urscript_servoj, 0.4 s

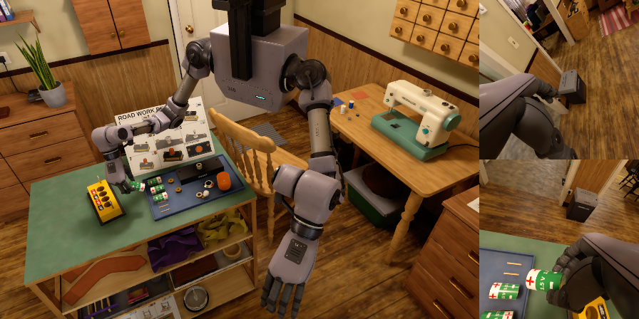R joints 8 29 107 51 -97 -19, 431 -343 154, -33 0 -95, 76 60 -26, 26, tips 15 27 124, 22 68 126, 5 68 125, -12 42 56, -28 39 51. L joints 41 28 99 29 -102 4, 592 425 394, 0 0 -100, -100 0 0, 96, tips 15 12 123, 26 -105 124, 5 -106 125, -16 -106 122, -40 -102 103. Torso joints 659. Base. Camera 917 576 1050, -61 -46 -65, -56 82 -5
servoj([0.1413, 0.5069, 1.8589, 0.8847, -1.6885, -0.3369]) # right
rq_move(185) # right
set_thumb([0.015, 0.027, 0.124]) # right
set_index([0.022, 0.068, 0.126]) # right
set_middle([0.005, 0.068, 0.125]) # right
set_ring([-0.012, 0.042, 0.056]) # right
set_little([-0.028, 0.039, 0.051]) # right
servoj([0.7092, 0.4953, 1.7318, 0.5061, -1.7752, 0.0782]) # left
rq_move(0) # left
set_thumb([0.015, 0.012, 0.123]) # left
set_index([0.026, -0.105, 0.124]) # left
set_middle([0.005, -0.106, 0.125]) # left
set_ring([-0.016, -0.106, 0.122]) # left
set_little([-0.040, -0.102, 0.103]) # left
set_torso([0.659])
set_base([0.000, 0.000, 0.0000])

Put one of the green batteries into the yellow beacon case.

servoj([0.1248, 0.4634, 1.9269, 0.5531, -1.6351, -0.3456]) # right
rq_move(225) # right
set_thumb([0.017, 0.047, 0.118]) # right
set_index([0.021, 0.057, 0.123]) # right
set_middle([0.005, 0.059, 0.122]) # right
set_little([-0.027, 0.039, 0.051]) # right
